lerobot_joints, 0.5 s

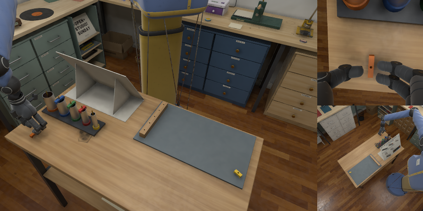R joints 7 80 -30 83 -67 -8 37, 508 -830 34, 0 0 -100, 67 74 0, 26, tips 0 -25 159, 15 23 160, -15 24 160. Torso joints 933. Base. Camera 1317 -474 853, -68 22 -70, 28 96 3
{"j1.pos": 7.3, "j2.pos": 80.0, "j3.pos": -29.6, "j4.pos": 83.2, "j5.pos": -66.6, "j6.pos": -7.6, "j7.pos": 36.9, "grip.pos": 17, "thumb_x.pos": 0.0, "thumb_y.pos": -25.3, "thumb_z.pos": 158.5, "index_x.pos": 15.2, "index_y.pos": 23.5, "index_z.pos": 159.9, "middle_x.pos": -15.2, "middle_y.pos": 23.5, "middle_z.pos": 160.4, "t1.pos": 933.2, "forward.pos": 0.0, "left.pos": 0.0, "turn_left.pos": 0.0}

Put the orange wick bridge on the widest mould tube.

{"j1.pos": 7.5, "j2.pos": 77.9, "j3.pos": -30.3, "j4.pos": 81.2, "j5.pos": -65.5, "j6.pos": -8.9, "j7.pos": 35.4, "grip.pos": 17, "thumb_x.pos": 0.0, "thumb_y.pos": -25.5, "thumb_z.pos": 158.9, "index_x.pos": 15.2, "index_y.pos": 23.6, "index_z.pos": 159.8, "middle_x.pos": -15.2, "middle_y.pos": 23.8, "middle_z.pos": 160.5, "t1.pos": 933.3, "forward.pos": 0.0, "left.pos": 0.0, "turn_left.pos": 0.0}
